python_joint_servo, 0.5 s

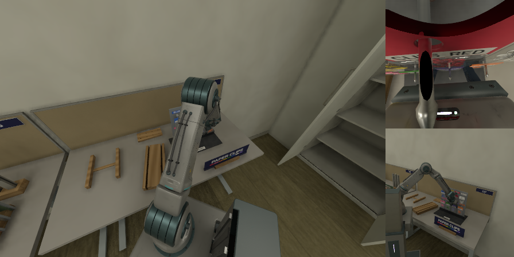R joints 90 38 -2 104 66 29 -103, 133 -596 161, 40 -40 -82, -71 -70 -1, 64. Torso joints 610. Base. Head -69 43. Camera -47 72 787, 26 -69 -68, -94 -35 0
arm.servo_j([1.575, 0.659, -0.039, 1.822, 1.152, 0.500, -1.804])
arm.gripper.move(0.064)
torso.move(0.610)
base.move(0.000, 0.000, 0.000)
head.move(-1.210, 0.747)

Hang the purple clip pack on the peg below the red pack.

arm.servo_j([1.575, 0.659, -0.041, 1.820, 1.150, 0.501, -1.801])
arm.gripper.move(0.069)
head.move(-1.207, 0.747)
